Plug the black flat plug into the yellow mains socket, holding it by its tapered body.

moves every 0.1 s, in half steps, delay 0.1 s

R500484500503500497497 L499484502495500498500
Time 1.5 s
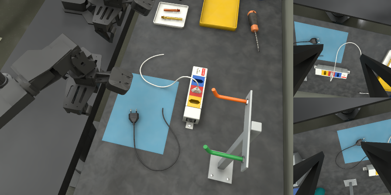C561 R457643324499600498525502597066 L471635377499600502525498597066

R503478493505506489500 L500500491495510498500
R511472481507514479495 L502524475495526496497
R519464467510526467500 L503554453494546495500
R524456456513534456495 L506582433492564494500
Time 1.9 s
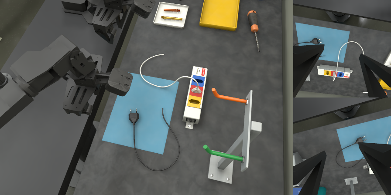C561 R458643323503600499528501596058 L472637375501600501532499595063

R530454448516540448500 L508596418488574492500
R534454443519540443495 L513602412484578491495
R536454439522540442500 L517600409483578490500
R537452437524536441495 L520594406481578489500
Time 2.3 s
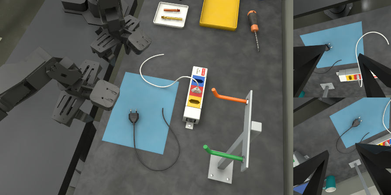C561 R462639316527596502546485587048 L474653363503600495567502574058

R534452438529534441500 L521590404481578489500
R530450437531530440495 L523588403481578489497
R527450440532524442500 L524582408483574490500
R520452445531518446500 L525568410482566492500
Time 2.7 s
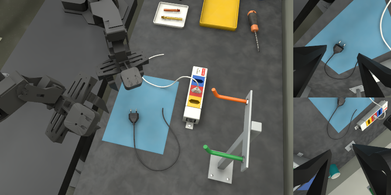C561 R467635307555583507553459574038 L477670349503599486593502537055

R517456453527512453500 L523554425484554493500
R513462462522508461500 L521536437485540493500
R508470473517504472500 L516516455487526494500
R505476483510504483497 L512498468488514497500
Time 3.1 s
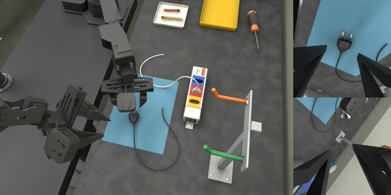C561 R470630301573567512546438563038 L479682339501598481600500508055

R502480490507502490497 L511484481
L510478487492502499500
hold
hold
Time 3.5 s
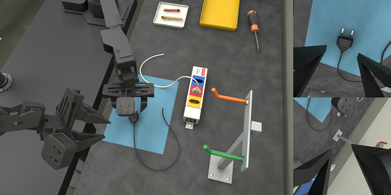C561 R471630300575564513544435562035 L479684337501598479600500504055

hold
R505488518502500496500 L508498497497496501500
R514492541 L507520503501492503497
R519502570502498496500 L508540506503490503500
R523502587 L510550507503490503500
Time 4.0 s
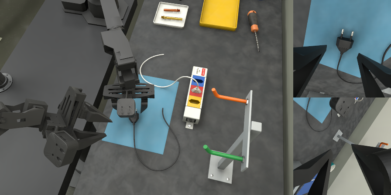C561 R472631302575565513545435562035 L479687338500598480600501505052

R519500576 L510540502
R516494557 L509524500499496502494
R511488535
L505496498
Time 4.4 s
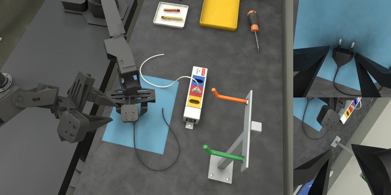C561 R474634313575565513545436562035 L480694338499598482600502507046

L503494497
hold
R504476506504500495500
L503494497498498499460
L503494497498498499460
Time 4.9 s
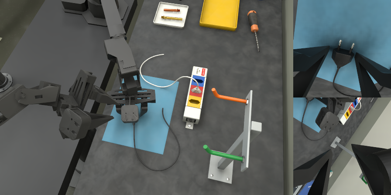C561 R474635314575565513545436562035 L480695338499598482600502508046

R504478506 L501494498497498501462
hold
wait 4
L502448495494500499500
L508404492487498499500
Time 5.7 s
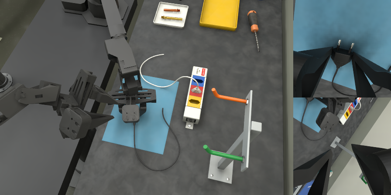C561 R474635314575565513545436562035 L480695338500598482600502508034

L513378499478500505500
R504480511 L524356506464500512500
R514490533 L537352516446498524500
R525502562 L546366529434496534500
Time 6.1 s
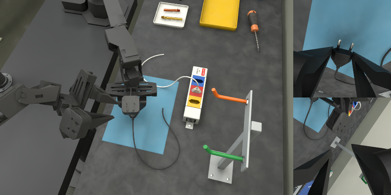C561 R474635314575565513545436562035 L480684339494597475600507506034

R538518596 L553370534427494542500
R547526620 L554370537423492545500
R550528623 L548374535426492544500
R547524615 L541382531432492540500
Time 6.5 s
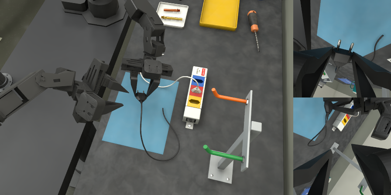C561 R480641327575565512545436562035 L488670345474579445595531500034

R539514594 L530396526444494532500
R530502575 L520410520456494524500
R517490549 L510428513469496515500
hold
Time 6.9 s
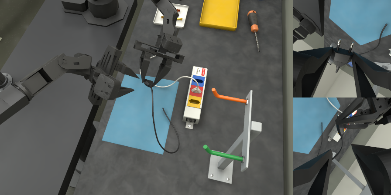C561 R486647341575565513545436562035 L493660349464557426588546493034

R506476516507500494500
hold
hold
hold
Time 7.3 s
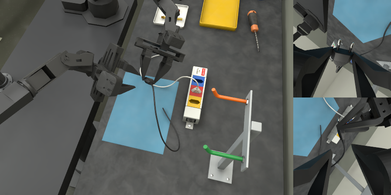C561 R486647342575565513545436562035 L493659349463553424587549492034

hold
hold
R516486509504502495500
R531498514505504494500
R545510518505506494500
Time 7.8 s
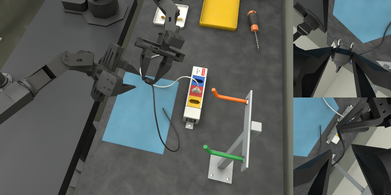C561 R487648343575565513545435562035 L493659349463553424587549492034

R554516517505506494497
R553512515
R547506512503502493500
R538498508
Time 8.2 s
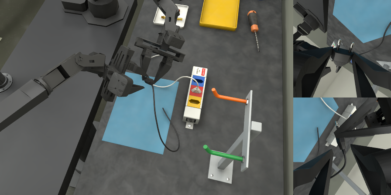C561 R493654345576564511546435561032 L493659349463553424587549492034

R530490507
R522482505
hold
hold
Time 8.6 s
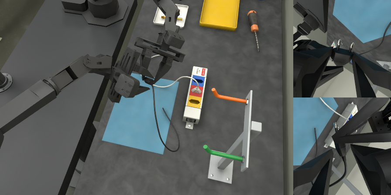C561 R496657346576564511545435561032 L493659349463553424587549492034

hold
R499466502504500495494
R491460500
R489458500504498495500
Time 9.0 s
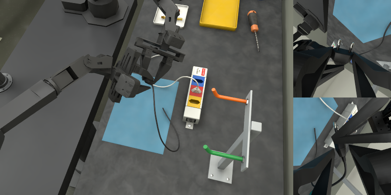C561 R496657346576564510546435561026 L493659349463553424587549492034

R488458501
hold
hold
hold
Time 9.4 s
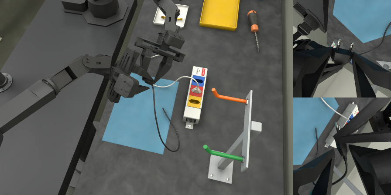C561 R495657346576564510546436562026 L493659349463553424587549492034

hold
R498450504507498494500
R500442504
R500440504510500493500
R503438503
R503442503
hold
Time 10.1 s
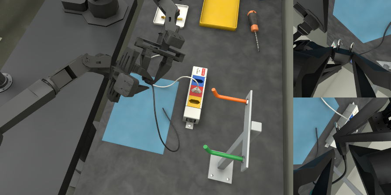C561 R495656346576565510546436562026 L493659349463553424587549492034

hold
R504444500
R506444496508500492500
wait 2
R508444497508500492474
hold
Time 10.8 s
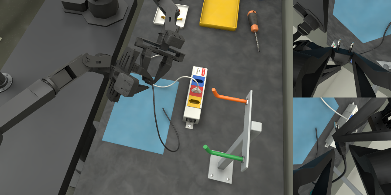C561 R495656346576565510546436562026 L493659349463553424587549492034

hold
hold
hold
hold
L502462501492500494518
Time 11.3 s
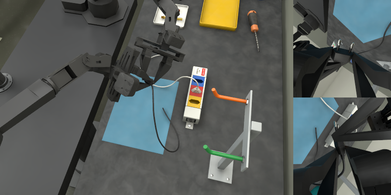C561 R495656346576565510546436562012 L493658349463553424587549492034

hold
hold
hold
L510456522
L523446556494500495500
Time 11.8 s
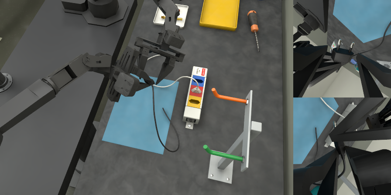C561 R495656346576565510546436562012 L493658349463553424587549491052

R511456500498500490500 L542438598
R520474509478498486500 L561436628495498496500
R532488516453496477500 L565440639
R540504524432494472500 L555444632
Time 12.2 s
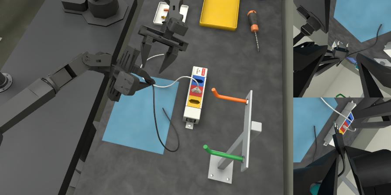C561 R497654345577564508545437564012 L497655360462553424587548490052

R547506527419494466500 L540448612
R557502525414494462500 L529452587496500494500
R568510519418498463500 L517460560
R584518513428500466500 L508466536
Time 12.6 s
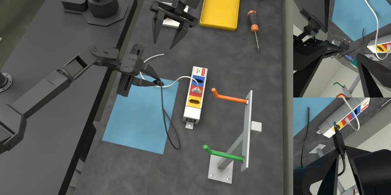C561 R503660348585551486535464586012 L505650378463553423587549492052

R584520509442500472500 L501472518
R575514505458500477500
R557498499473502482500
R537484497
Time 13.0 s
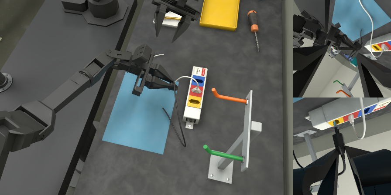C561 R514668351591532473531494595012 L507649382463553424587548492052

hold
hold
hold
hold
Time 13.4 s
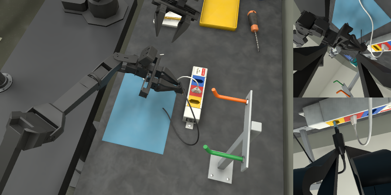C561 R518670350592526470531499595012 L507649382463553424587548492052

hold
R527468493503498497500
R547468484504498500500
R569472474505498502500
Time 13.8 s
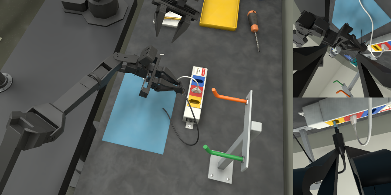C561 R518669351592526470531499595012 L507649382463553424587548492052

R577476464505500502500
R569482467505500502500
R553486475
R532496488
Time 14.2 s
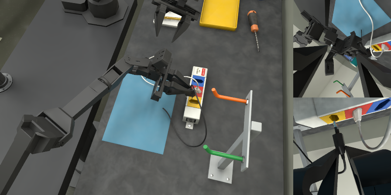C561 R528670346591530471530501595012 L507649382463553424587548492052

R515502496502498496500
R509496500502498496500
R504488500
hold
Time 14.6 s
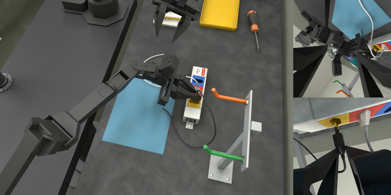C561 R532674345591531472530500596012 L507649382463553424587548492052

hold
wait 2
R502474501502500495500
R498474504505500494500
R498486504
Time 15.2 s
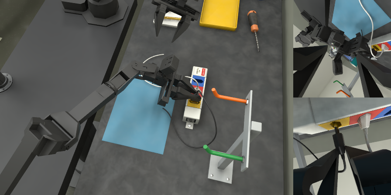C561 R532674345591531472529501596012 L506649382463553424587548492052

R498500504502498496500
R498506505
R498510505499498497500
R498514505500500500500
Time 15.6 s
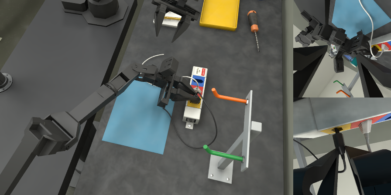C561 R532677345591531472529500596012 L506649382463553424587548492052

R498516504
R499514502
R499508502502500501500
hold
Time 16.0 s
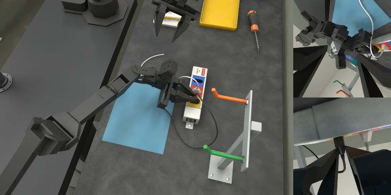C561 R531679345591531472529501596012 L506649382463553424587548492052

hold
hold
hold
R498528504502500505500
R498554505501500507500
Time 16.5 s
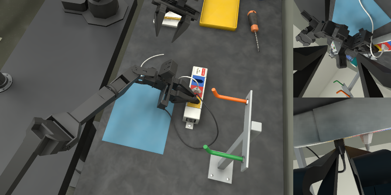C561 R531680345591531472529501596012 L506649382463553424587548492052

R494582504499498513500
R488604501497498516500
R486610502
hold
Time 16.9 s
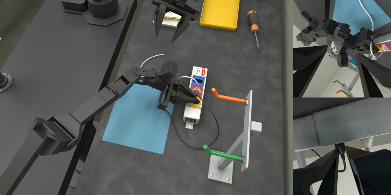C561 R532682345591531472529502596012 L506649382463553424587548492052

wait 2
R492560503500498511500
R498518504501498503500
R504470502503500493500
R506426501506502487500
R508416501507502485500
hold
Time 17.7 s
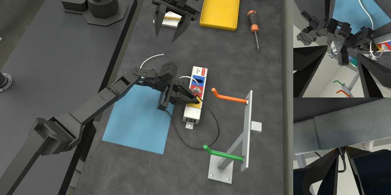C561 R532683345591530471529502596012 L506649383463553424587548492052

hold
R507448503505500489514
R503470503502500495516
R495456506505500494500
R485432509506500492518
R466412513
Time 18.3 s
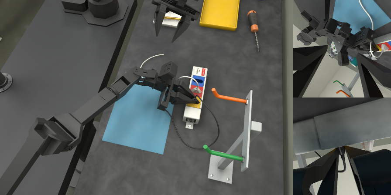C561 R532683345591530471530501595012 L506649383463553424587548492052

R445388521508498492500
R423364529
R409352532508498492503
R408356529
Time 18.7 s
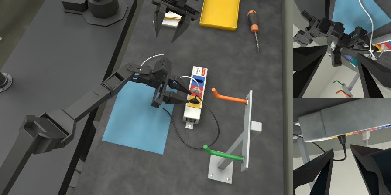C561 R525677346591530471530502595030 L506649383463553424587548492052

R412366525507498494500
R428384518
R445400511
R465420504
